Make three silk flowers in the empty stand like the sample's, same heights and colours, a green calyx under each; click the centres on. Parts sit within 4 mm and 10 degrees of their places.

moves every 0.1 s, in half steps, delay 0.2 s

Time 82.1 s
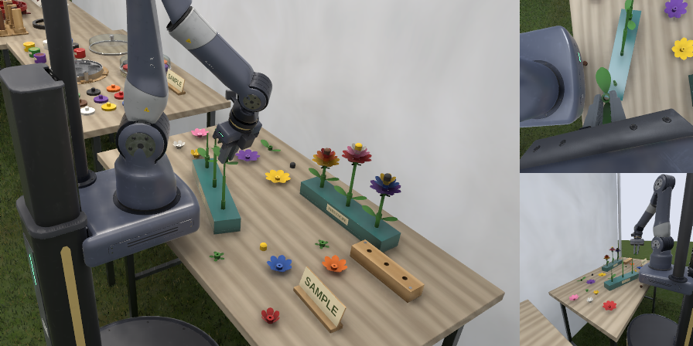C530 R489660542472592529572500569015e449543521

hold
R500500498
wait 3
R498502516
R496502532
R495504536
R498506532
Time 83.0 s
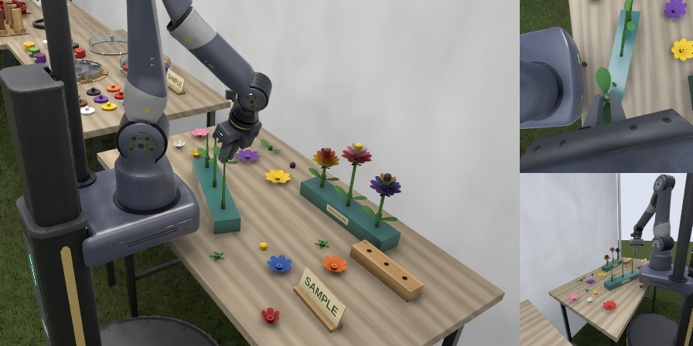C530 R489660545472592528572501569015e449543522

R499506522
R499508510
R498514502
R500522500
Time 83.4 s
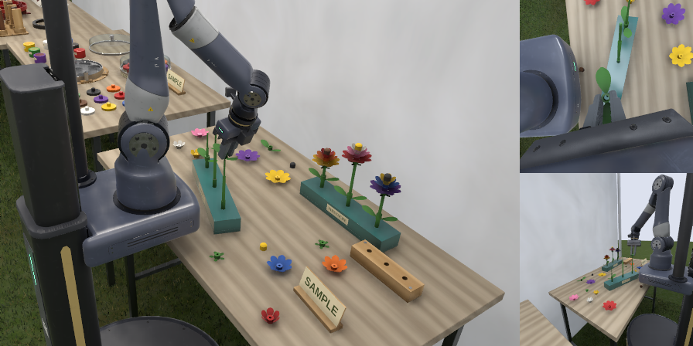C530 R488662550472592528572501569015e451543523

R500536500
R500546500
R500548498
R500542498
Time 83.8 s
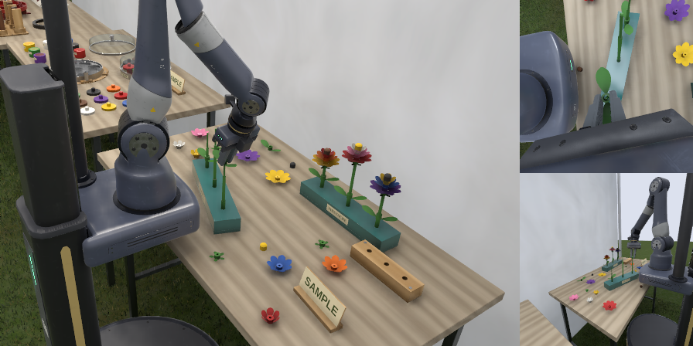C530 R488669550472592529572500569015e460545524

R500534498
R500526498
R500514500
R500504500
